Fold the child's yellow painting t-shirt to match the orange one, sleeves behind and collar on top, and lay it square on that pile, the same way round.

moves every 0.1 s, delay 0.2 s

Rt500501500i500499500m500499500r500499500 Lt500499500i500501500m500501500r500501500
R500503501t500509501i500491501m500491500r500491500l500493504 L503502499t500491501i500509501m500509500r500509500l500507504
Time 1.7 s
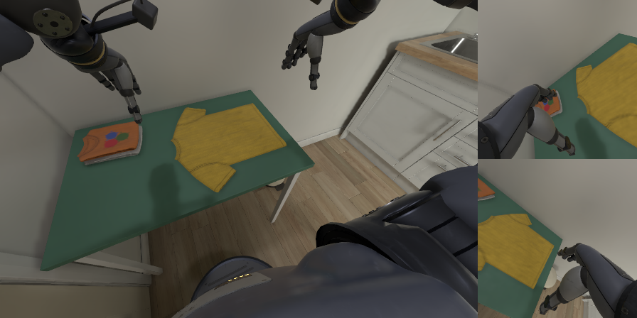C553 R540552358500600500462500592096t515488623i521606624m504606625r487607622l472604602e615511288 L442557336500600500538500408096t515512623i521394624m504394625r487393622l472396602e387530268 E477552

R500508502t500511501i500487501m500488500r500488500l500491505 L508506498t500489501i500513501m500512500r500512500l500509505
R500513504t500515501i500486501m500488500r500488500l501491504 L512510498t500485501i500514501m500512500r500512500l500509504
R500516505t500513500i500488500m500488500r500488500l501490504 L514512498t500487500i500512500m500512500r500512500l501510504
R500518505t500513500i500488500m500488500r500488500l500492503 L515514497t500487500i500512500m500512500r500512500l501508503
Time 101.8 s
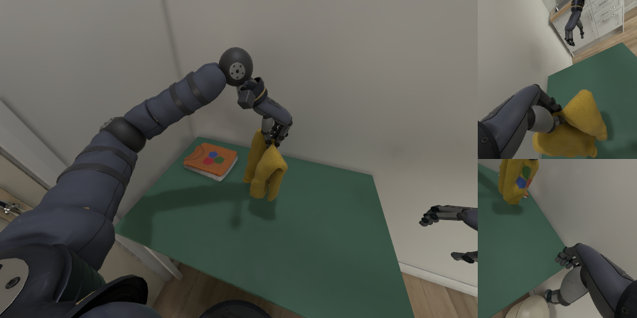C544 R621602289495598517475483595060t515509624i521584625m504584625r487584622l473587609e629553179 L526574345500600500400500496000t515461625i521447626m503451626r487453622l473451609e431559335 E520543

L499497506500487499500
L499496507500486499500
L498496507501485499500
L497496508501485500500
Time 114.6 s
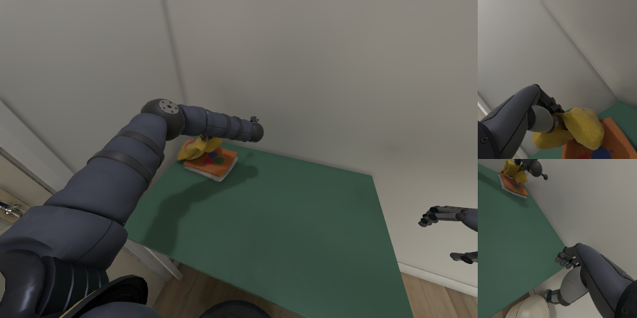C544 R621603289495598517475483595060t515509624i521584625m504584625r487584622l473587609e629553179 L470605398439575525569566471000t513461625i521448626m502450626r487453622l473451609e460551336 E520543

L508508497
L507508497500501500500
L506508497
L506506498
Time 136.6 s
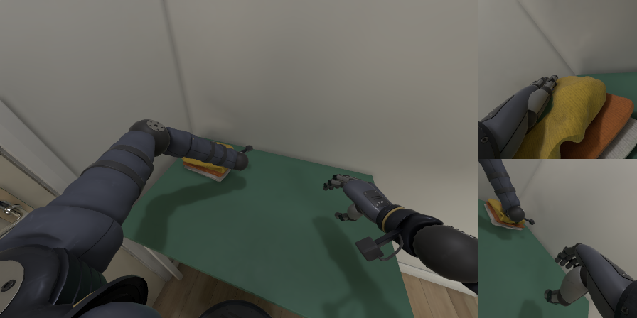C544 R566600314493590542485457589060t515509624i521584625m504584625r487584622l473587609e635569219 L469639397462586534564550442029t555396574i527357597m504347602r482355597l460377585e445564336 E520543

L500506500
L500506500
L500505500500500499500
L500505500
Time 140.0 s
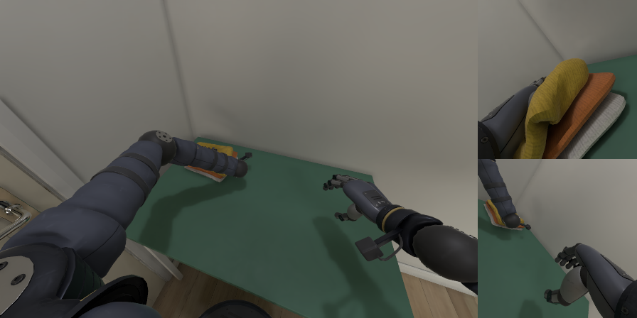C543 R566600314493590542485457589060t515509624i521584625m504584625r487584622l473587609e635569219 L469648397463587534565550442029t555396574i527356596m504347601r482355598l460377585e448570336 E520543

Lt502501500
Lt501501500m501500501r500499500
Lt501500500
Lt499500500
L500500500t497499500
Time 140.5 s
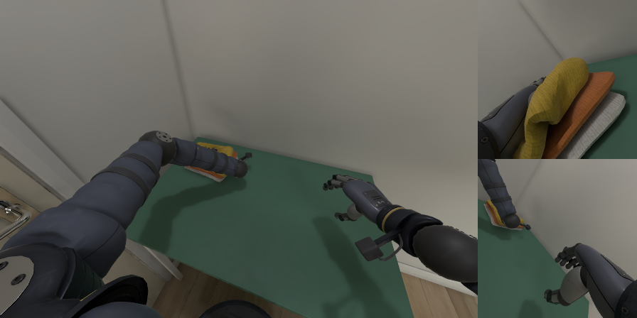C543 R566600314493590542485457589060t515509624i521584625m504584625r487584622l473587609e635569219 L470648397464587534565550442030t555396574i527356596m504346601r482355597l460377585e448571336 E520543

L500497501
L499494501t497499500l499500500
L498490500t497499500
L499486500
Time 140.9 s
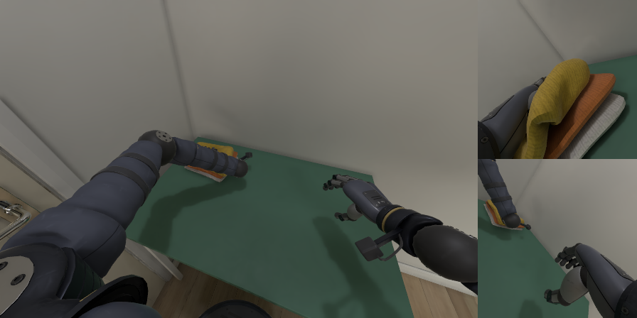C544 R566600314493590542485457589060t515509624i521584625m504584625r487584622l473587609e635569219 L470647397464587534565550442029t552396574i527356596m505347602r482355597l460377585e447569336 E520543

L500483501l501500500
L500480500t503500500l501500500
L499479500500500501500t504501500
L500478500t505501500e495485501
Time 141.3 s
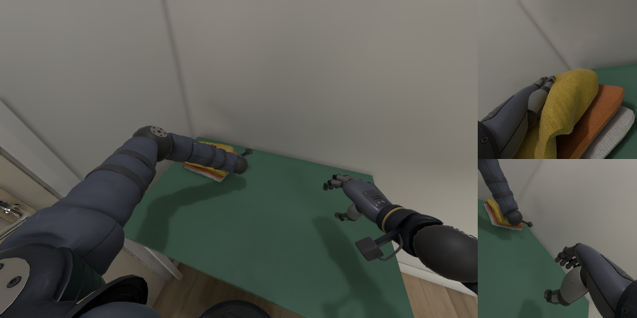C544 R566600314493590542485457589060t515509624i521584625m504584625r487584622l473587609e635569219 L470641397463587534564550442028t550395574i527356596m505347602r482355597l460377585e445565336 E520543

L501477500e496484501
L501476500e494483500
L501476499e494484500
L502476498t501500500
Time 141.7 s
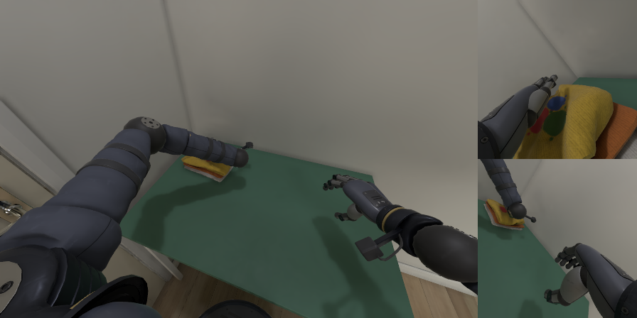C544 R566601314493590542485457589060t515509624i521584625m504584625r487584622l473587609e635569219 L470631397463586534564550442029t556396574i527356596m505347602r482355597l460377585e442559336 E520543

L504477497
L505478497
L506480497t497499500
L506480496
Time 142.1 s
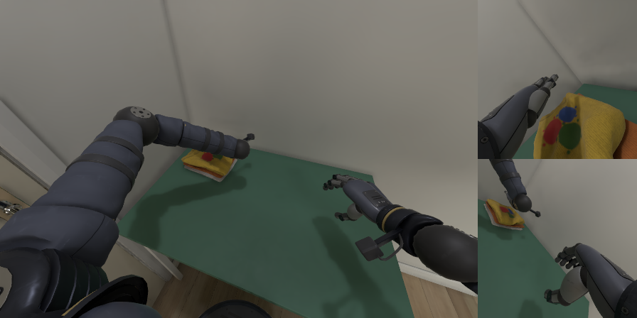C544 R566600314493590542485457589060t515509624i521584625m504584625r487584622l473587609e635569219 L471621396463586534564550442030t557396574i527356596m505347602r482355597l460377585e441553336 E520543

L506483496
L505485496t501500500e503490500
L505487497
L504489498t501501500
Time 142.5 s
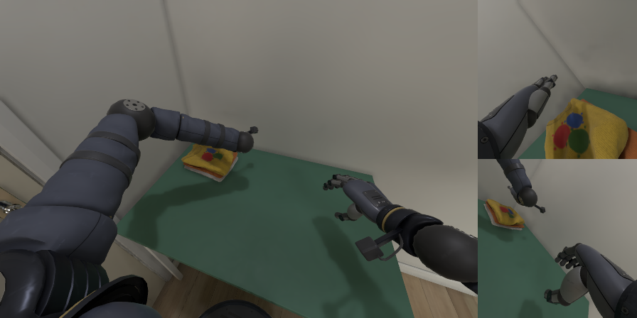C544 R566600314493590542485457589060t515509624i521584625m504584625r487584622l473587609e635569219 L473613395463586534564550442029t554395574i527356596m505347602r482355597l460377585e441549336 E520543

L502494498t501501500
Lt500500501
hold
hold
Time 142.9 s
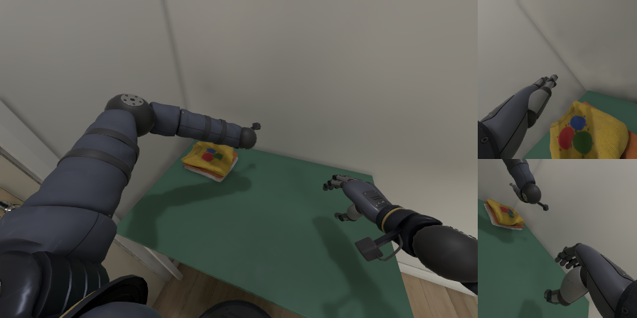C544 R566601314493590542485457589060t515509624i521584625m504584625r487584622l473587609e635569219 L475609394463586534564550442030t556396574i527356596m505347602r482355597l460377585e441547336 E520543

L503502501
L507504502
L509505503
L510506503500499499500
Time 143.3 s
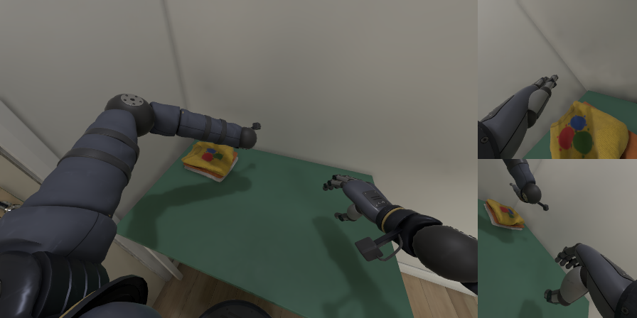C544 R566601314493590542485457589060t515509624i521584625m504584625r487584622l473587609e635569219 L476610394463586534564550442030t556396575i527356596m505347602r482355597l460377585e443548336 E520543

L510506503
L511507503
L511509504499500500500
L512510504499499499500
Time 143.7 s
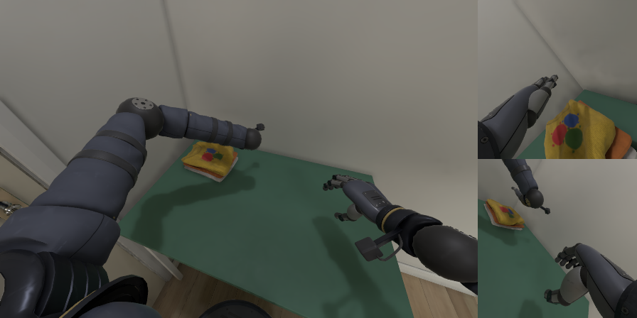C544 R566601314493590542485457589060t515509624i521584625m504584625r487584622l473587609e635569219 L480612395463587533565550442030t556396575i527356596m505347602r482355597l460377585e447551337 E520543

L512511504
L512512503
L512512503500500499500
L512513503499499499500e517509499
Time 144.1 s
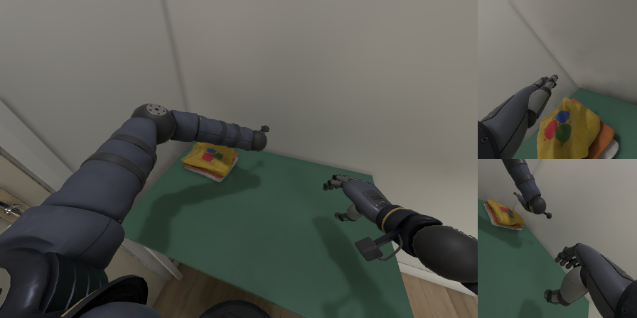C544 R566601314493590542485457589060t515509624i521584625m504584625r487584622l473587609e635569219 L485617397463587532566548443030t556396575i527356596m505347602r482355597l460377585e454555337 E520543

L511514503e516508498
L510515503500499499500
L509516502
L510517502
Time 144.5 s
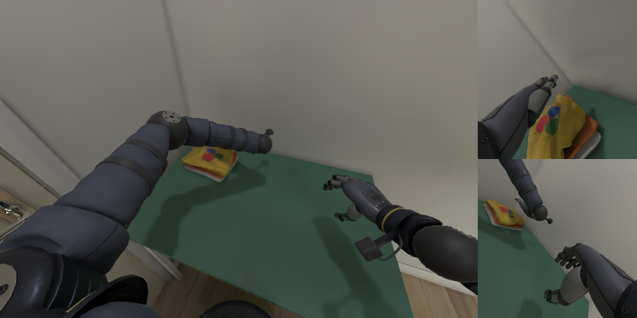C544 R566601314493590542485457589060t515509624i521584625m504584625r487584622l473587609e635569219 L490623398464588530567547443030t556396575i527356596m505347602r482355597l460377585e460559336 E520543

L509517502
L507517502
L505517501
L503517500
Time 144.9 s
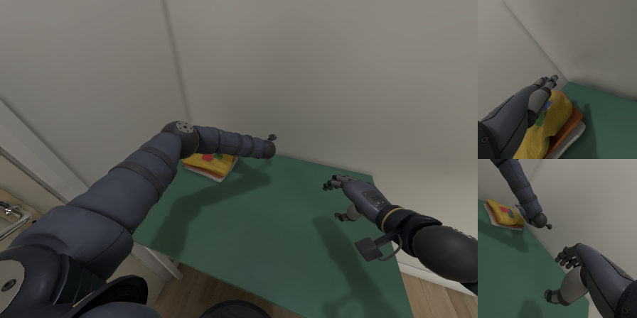C544 R566601314493590542485457589060t515509624i521584625m504584625r487584622l473587609e635569219 L494631399464588530568547443030t556396575i527356596m505347602r482355597l460377585e466566334 E520543

L501516500
L500515500
L499515500
L500513500
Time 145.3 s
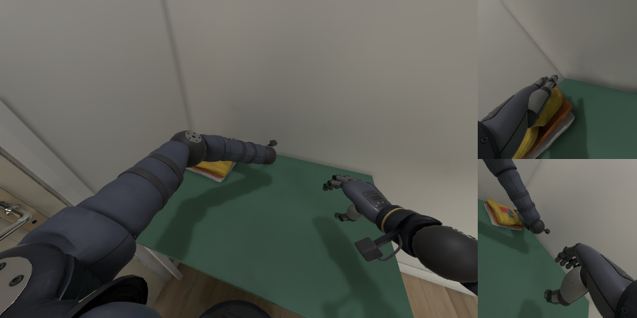C544 R566601314493590542485457589060t515509624i521584625m504584625r487584622l473587609e635569219 L496638399464588530568547443030t556396575i527356596m505347602r482355597l460377585e469571333 E520543

L500512500
L500511500e506506498
L500510500e504504497
L500508500e504504498
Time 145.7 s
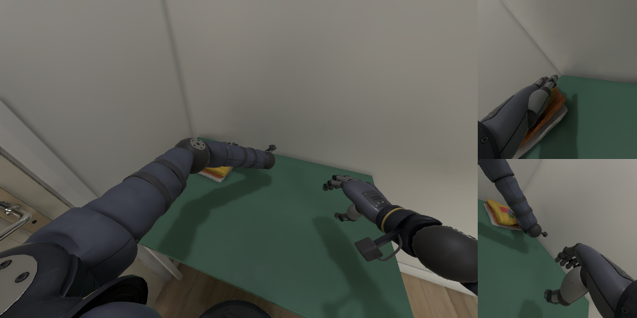C544 R566601314493590542485457589060t515509624i521584625m504584625r487584622l473587609e635569219 L495644399464588530568547443030t556396575i527356596m505347602r482355597l460377585e471575331 E520543

L500505500
hold
hold
hold
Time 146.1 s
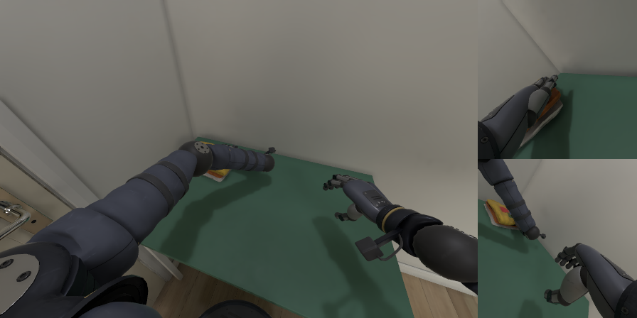C544 R566600314493590542485457589060t515509624i521584625m504584625r487584622l473587609e635569219 L495646400464588531568547443030t556396575i527356596m505347602r482355597l460377585e472575331 E520543

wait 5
L500497500
L500493500
L500491500
L500490500
L500489500
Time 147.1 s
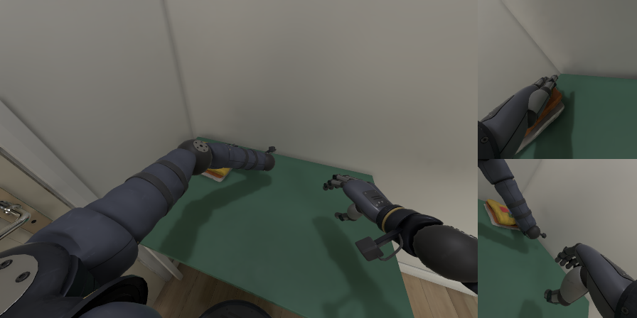C544 R566600314493590542485457589060t515509624i521584625m504584625r487584622l473587609e635569219 L495644399464588531568547443030t556396575i527356596m505347602r482355597l460377585e471574331 E520543

L499489500
L499489499
L500489500
L500489500
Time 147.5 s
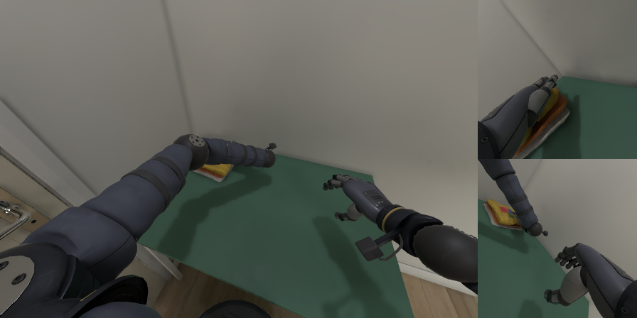C544 R566600314493590542485457589060t515509624i521584625m504584625r487584622l473587609e635569219 L495639399464588531568547443030t556396575i527356596m505347602r482355597l460377585e469571333 E520543

L499490499499500501500
L499490499
L499491499
L496491497
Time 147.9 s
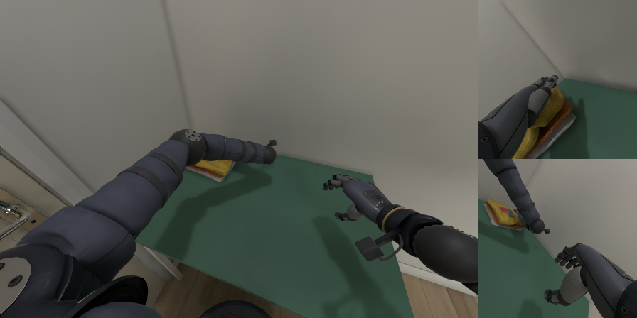C544 R566600314493590542485457589060t515509624i521584625m504584625r487584622l473587609e635569219 L495635399464588530567547443030t556396575i527356596m505347602r482355597l460377585e468568334 E520543

L493492495
L490492494
L488492492e483487503
L485493490
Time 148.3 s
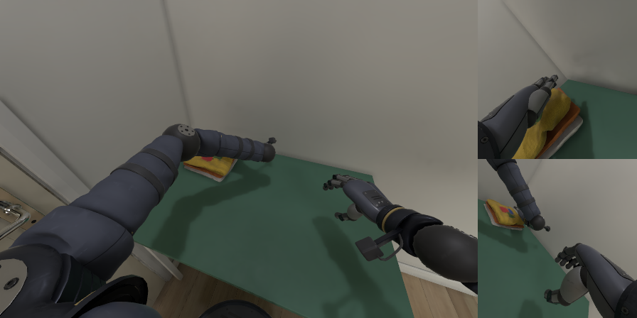C544 R566600314493590542485457589060t515509624i521584625m504584625r487584622l473587609e635569219 L492631397464588530567547443030t556396575i527356596m505347602r482355597l460377585e463564335 E520543

L484494489500500500500
L484496489
L485497490
L486499491
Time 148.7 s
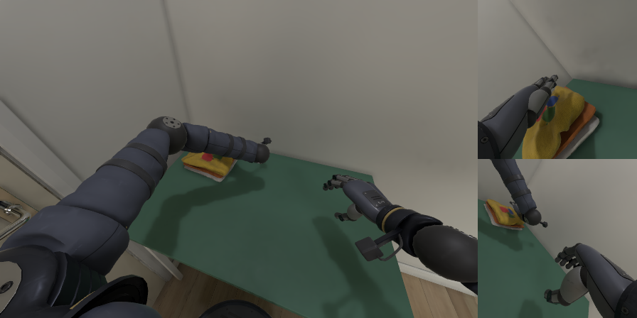C544 R566601314493590542485457589060t515509624i521584625m504584625r487584622l473587609e635569219 L486629393464588530567547443030t556396575i527356596m505347602r482355597l460377585e455560336 E520543

L486501490
L486503489499499499500
L485505489
L485506490500498500500e487499499
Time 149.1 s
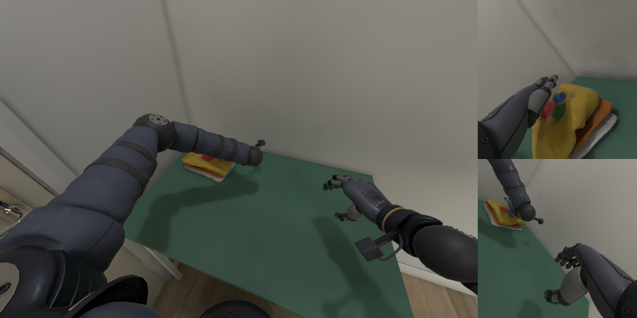C544 R566601314493590542485457589060t515509624i521584625m504584625r487584622l473587609e635569219 L479629388464589530568546443030t556396575i527356596m505347602r482355597l460377585e448559337 E520543

L486507490e490498499
L489507492499499500500
L490508493499499500500
L493509495
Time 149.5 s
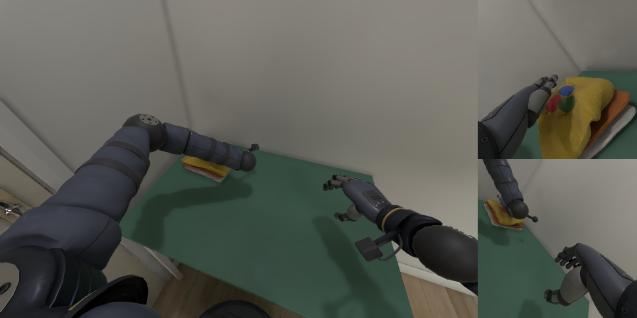C544 R566601314493590542485457589060t515509624i521584625m504584625r487584622l473587609e635569219 L474632384464589529569546444030t556396575i527356596m505347602r482355597l460377585e443560336 E520543

L496509497500499499500
L498509499
L499509500
L499510500
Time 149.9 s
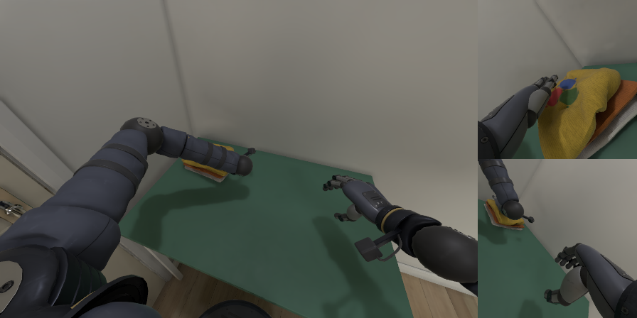C544 R566601314493590542485457589060t515509624i521584625m504584625r487584622l473587609e635569219 L471636383465589528570545445030t556396575i527356596m505347602r482355597l460377585e441562336 E520543

L499510499
L499510499
L500511500
L500510500
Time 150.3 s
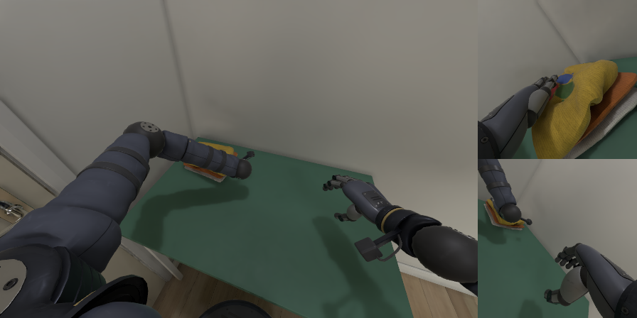C544 R566601314493590542485457589060t515509624i521584625m504584625r487584622l473587609e635569219 L471641383465589528570545445030t556396575i527356596m505347602r482355597l460377585e442565336 E520543

L500509500
L499509500
L500508500
hold
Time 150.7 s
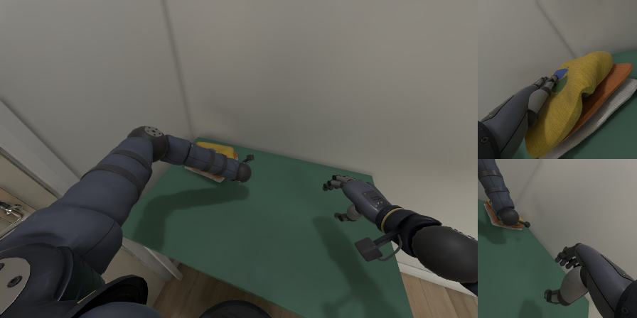C544 R566601314493590542485457589060t515509624i521584625m504584625r487584622l473587609e635569219 L471645383464589528570545445030t556396575i527356596m505347602r482355597l460377585e443568336 E520543

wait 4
Lt500500499
hold
hold
hold
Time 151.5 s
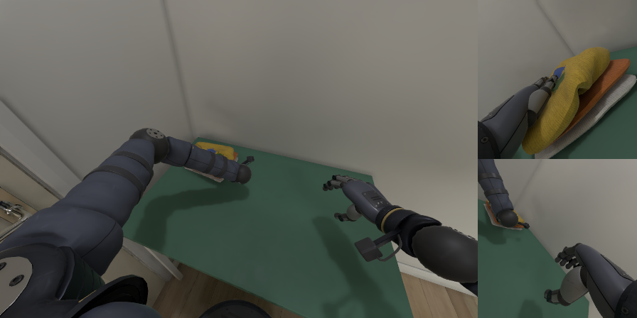C544 R566601314493590542485457589060t515509624i521584625m504584625r487584622l473587609e635569219 L471646383465589528570545445029t555396574i527356596m505347602r482355597l460377585e444569335 E520543

L500496500
L500491500e500490502
L500487500t500500501e499489502
L500485499
L500484500
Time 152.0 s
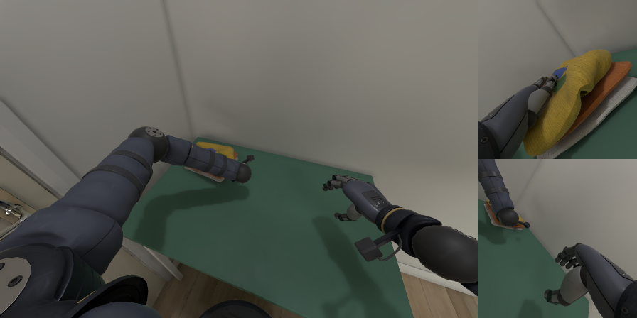C544 R566600314493590542485457589060t515509624i521584625m504584625r487584622l473587609e635569219 L471643383465589528570545445030t556396574i527356596m505347602r482355597l460377585e443565336 E520543

L500483500
L501481500
L501480499
L501480499499500500500
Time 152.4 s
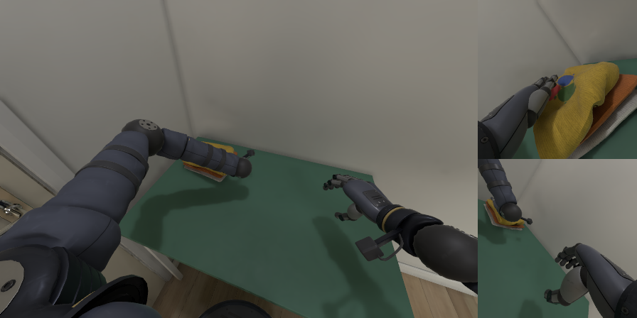C544 R566600314493590542485457589060t515509624i521584625m504584625r487584622l473587609e635569219 L471636383465589528570545445029t556396575i527356596m505347602r482355597l460377585e441561336 E520543

L502479499498501498500
L504478497497501497500e493484500
L506477496497501497500e495482499
L509477495497501497500
